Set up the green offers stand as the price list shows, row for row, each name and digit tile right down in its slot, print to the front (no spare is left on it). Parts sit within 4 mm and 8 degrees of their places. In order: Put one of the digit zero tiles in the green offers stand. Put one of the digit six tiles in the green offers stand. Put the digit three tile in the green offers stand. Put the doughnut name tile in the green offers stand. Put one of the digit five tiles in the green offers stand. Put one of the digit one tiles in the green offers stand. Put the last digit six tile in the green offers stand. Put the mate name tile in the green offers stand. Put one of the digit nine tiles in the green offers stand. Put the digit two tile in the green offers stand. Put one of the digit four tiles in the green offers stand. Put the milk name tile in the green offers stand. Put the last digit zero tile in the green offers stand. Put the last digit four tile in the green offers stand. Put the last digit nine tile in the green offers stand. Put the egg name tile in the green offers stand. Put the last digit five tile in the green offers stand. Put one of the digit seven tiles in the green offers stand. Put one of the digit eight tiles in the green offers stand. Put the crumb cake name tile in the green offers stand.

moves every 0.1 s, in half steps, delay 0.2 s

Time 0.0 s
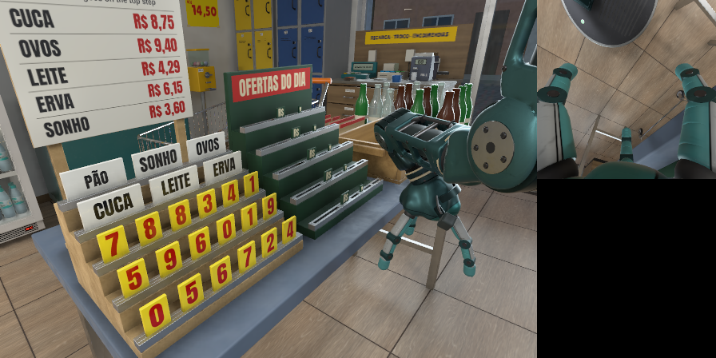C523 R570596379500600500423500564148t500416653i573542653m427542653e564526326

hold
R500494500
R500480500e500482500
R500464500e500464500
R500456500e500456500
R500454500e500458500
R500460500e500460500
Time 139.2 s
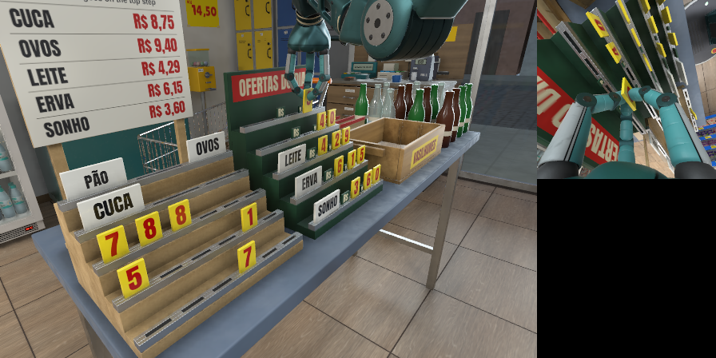C523 R521527440496600504477503403000t500494647i511506650m494503648e544495365

R499514498497502497500
R499528498494502496500
R498538501494502496500
R498542501494502496500
R499538498
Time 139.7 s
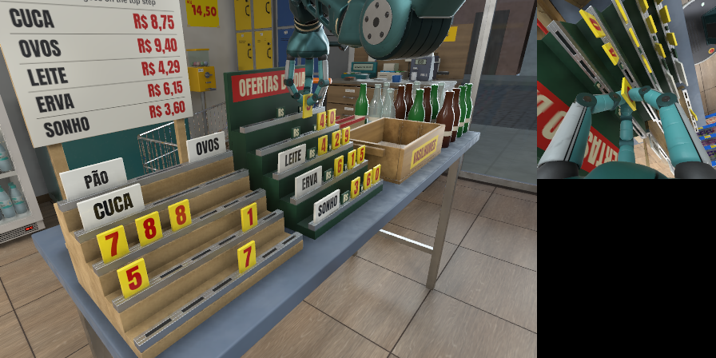C523 R521531440498600502476501403000t500494647i511506650m494503648e543495365

R499528498
R502520499
R500514500
R500512500
R500510500
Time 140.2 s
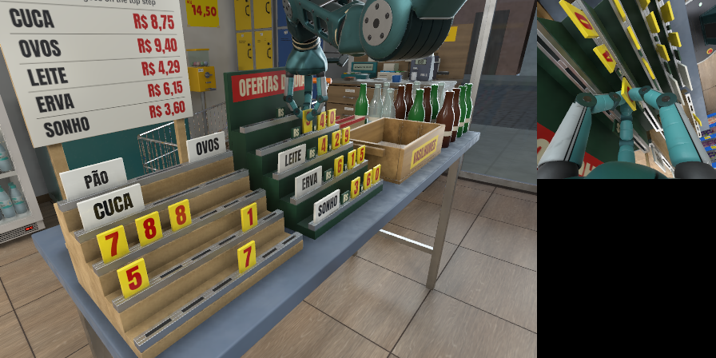C523 R521539440499600499476499403000t500494647i511506650m494503648e543495365

R500506500
hold
hold
R500506500
R500510500t500521485
R500508500t500514491i473484479m521488483
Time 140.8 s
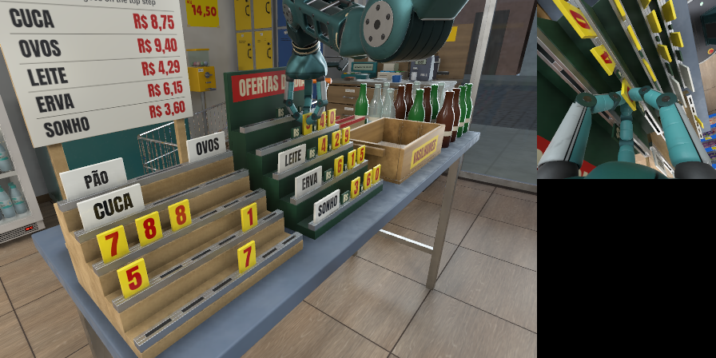C523 R521541440499600500476499403000t500494647i511506650m494503648e544496364

R500504500t500499500i490494494m504497497
Rt500489505i504502502m491505504
Rt500488505i505503502m489506505
Rt500488505i506503502m489507505
Rt500495502
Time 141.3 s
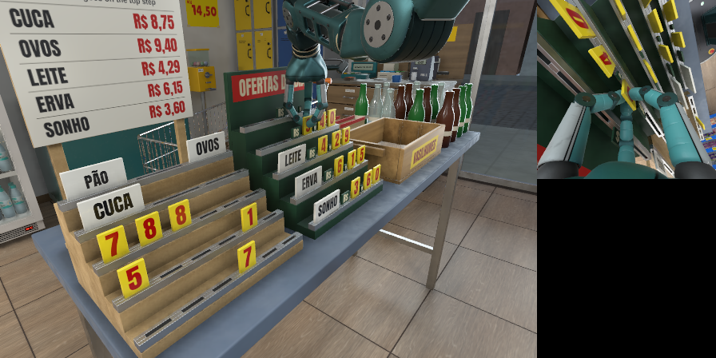C523 R521543440499600500476499403004t500491649i512507651m493504649e544496364

Rt500499500i501501500m498501500
R500498500t500501499m501500499
R500490500
R500480500t500501500
R497468497
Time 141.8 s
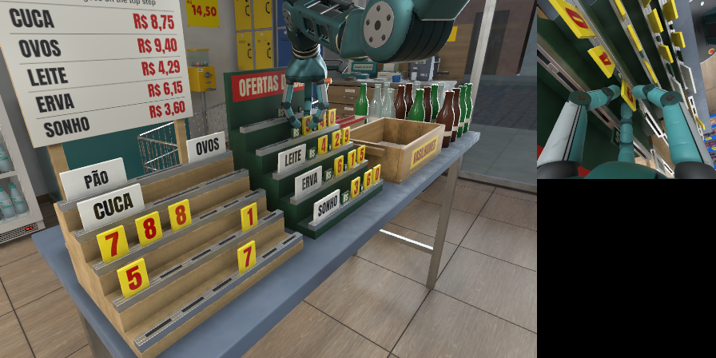C523 R521543440499600500476499403022t500481653i516509652m483510653e544496364

R488460490
R469466475
R453478460
R439488446502500499500
R429492437503498501500
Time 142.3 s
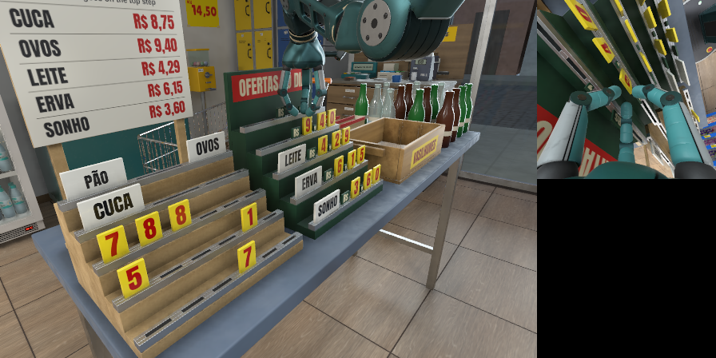C523 R517535437499600500476500403021t500482653i516509652m484509652e542496363

R426496434
R427496436501500504500
R427496436503500503500
R427496436503498503500
R425496436501498504500
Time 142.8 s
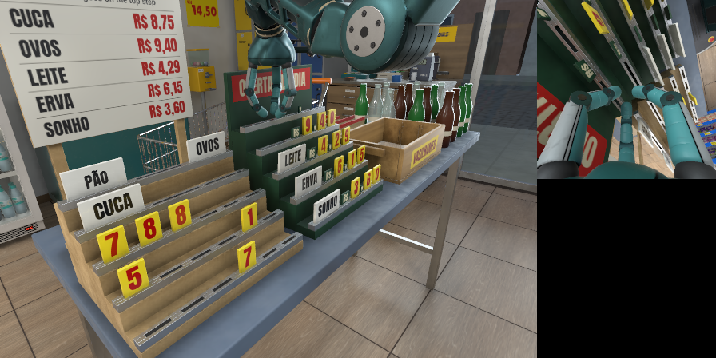C523 R499532421498600502476502403021t500482653i516509652m484509652e535498354

R426498438501500504500
R428500446
R434502454
R442508470
R455512487
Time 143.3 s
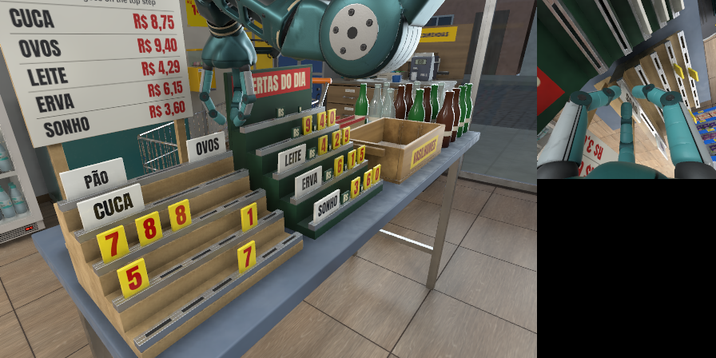C523 R480532405495600505477504403021t500482653i516509652m484509652e526498346

R470510499
R483508506
R493504505
hold
R500500500
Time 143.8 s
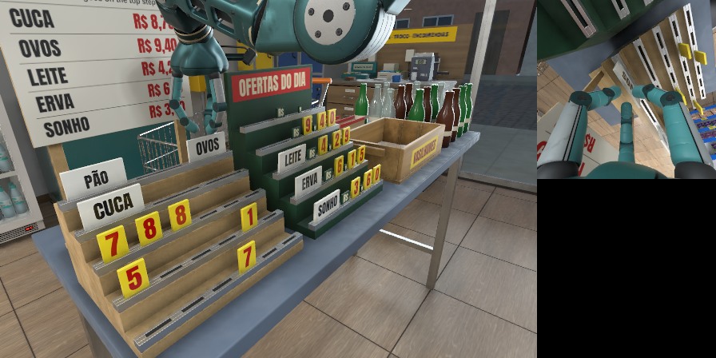C523 R467534400495600505477503403021t500482653i516509652m484509652e520494346

hold
R500502500
R500512500
R500526500
R500532500
R500530500t500503500i498499500m502499500
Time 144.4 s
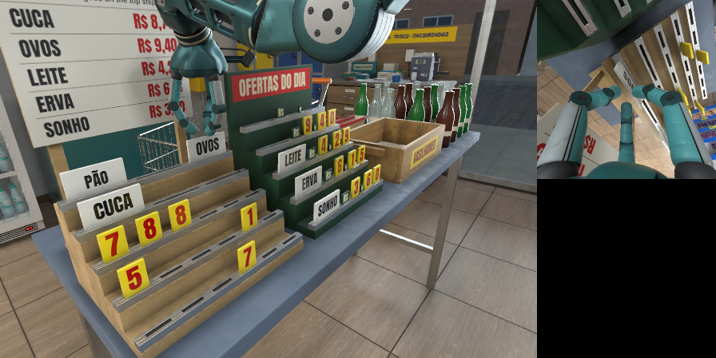C523 R467535400495600505477503403021t500482653i516509652m484509652e520495346

R500522500t500504498i496498498m504498498
R500512500t500514493i484490491m516491491
Rt500502500i498499500m502499500
Rt500508497i491495495m509495495
Rt500515491i479488485m518489487
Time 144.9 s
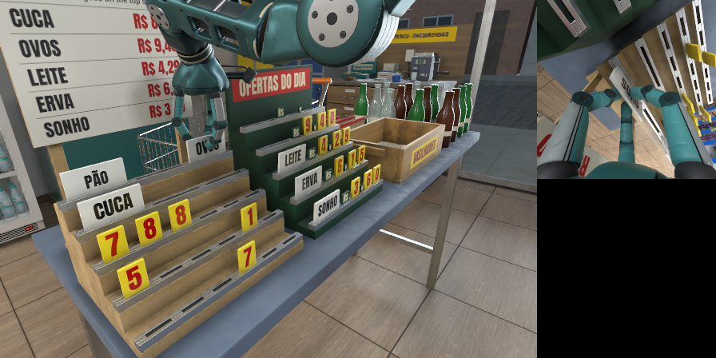C523 R467542400495600504477503403010t500487651i512507650m489507650e521495345

Rt500525482i468481471m530483473
R500498500t500523483i467481471m528484474
R500488500
R500476500m526485476
R501456502
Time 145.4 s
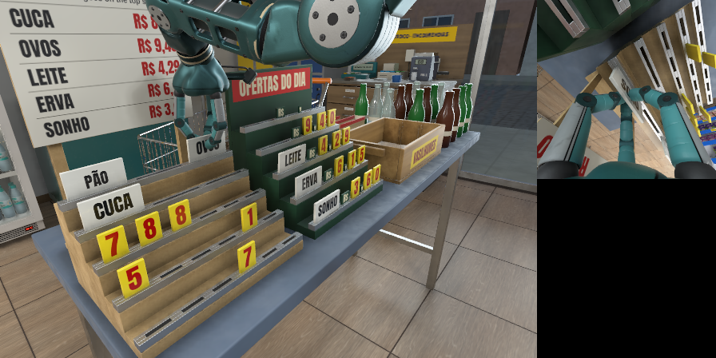C523 R467542400495600504477503403000t500494648i511506649m494503647e521495345

R506440504
R530438517
R554448531
R576466542
R589480550
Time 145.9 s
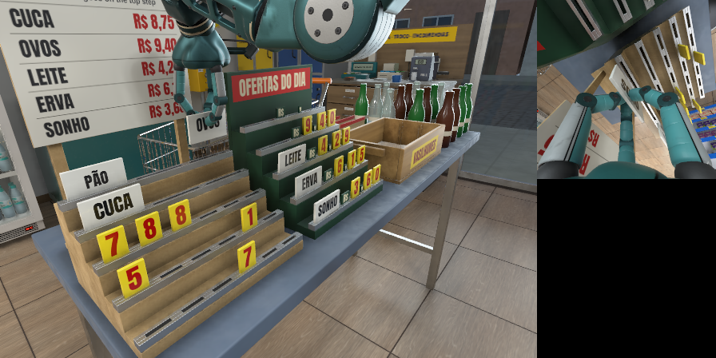C523 R470530402495600505477503403000t500494648i511506649m494503647e521495347

R592490551
R586498547499500498500
R570504538
R552508530
R532510518
